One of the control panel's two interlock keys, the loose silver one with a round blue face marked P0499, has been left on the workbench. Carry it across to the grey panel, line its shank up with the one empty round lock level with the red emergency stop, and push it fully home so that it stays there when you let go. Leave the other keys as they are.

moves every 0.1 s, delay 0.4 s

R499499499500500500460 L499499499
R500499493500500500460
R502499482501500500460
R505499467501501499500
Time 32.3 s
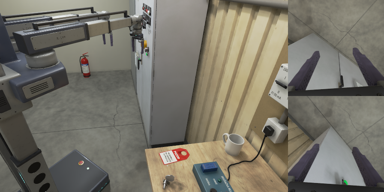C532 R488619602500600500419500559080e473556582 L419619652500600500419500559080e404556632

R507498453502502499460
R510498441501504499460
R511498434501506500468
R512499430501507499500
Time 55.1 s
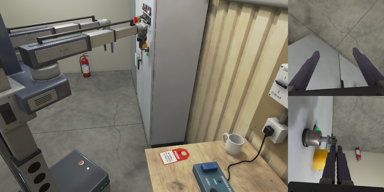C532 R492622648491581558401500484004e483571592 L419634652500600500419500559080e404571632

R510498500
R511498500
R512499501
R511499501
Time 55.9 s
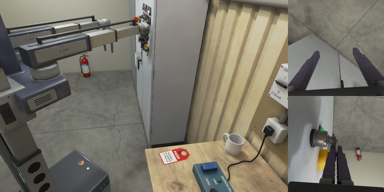C532 R496622649491581557401499485004e487571593 L419634652500600500419500559080e404571632

R499499499
R497499498
hold
hold
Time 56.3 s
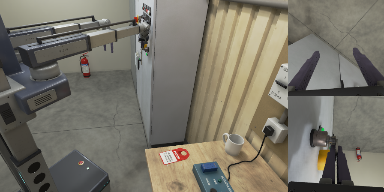C532 R496622649491581557401499485004e487571593 L419634652500600500419500559080e404571632

R498498498500500500515
L499498499
hold
hold
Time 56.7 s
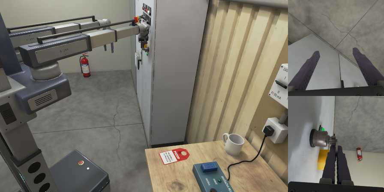C532 R496622649492581558401501485004e485571592 L419634652500600500419500559080e404571631

hold
hold
R500499498
R501497491501500500500 L499499499
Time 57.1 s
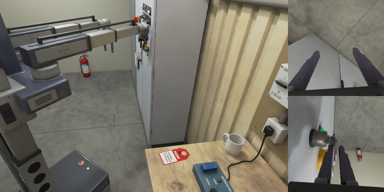C532 R495622649492581558401501485018e485571592 L419634652500600500419500559080e404571632

R503495482502500500500
R503494472504500501500
R502493468504500501500
R495494470
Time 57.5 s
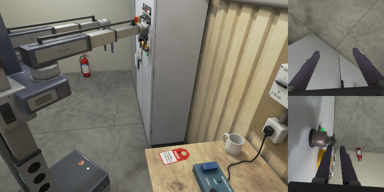C532 R495622648492581558401501485019e485571592 L419634652500600500419500559080e404571632

R487495475502500500500
R472495480502500500500
R461496483
R455497487
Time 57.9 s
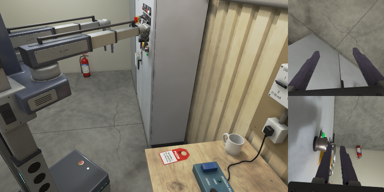C532 R496621637491578562401500485019e486571579 L419634652500600500419500559080e404571632

R459498490
R470498493
R480498496
R491498498
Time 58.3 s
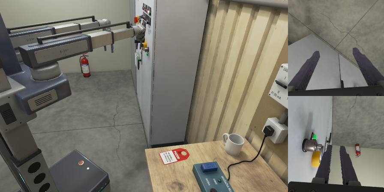C532 R486620631491577563401501485019e478571572 L419634652500600500419500559080e404571632

hold
R499498499
hold
hold
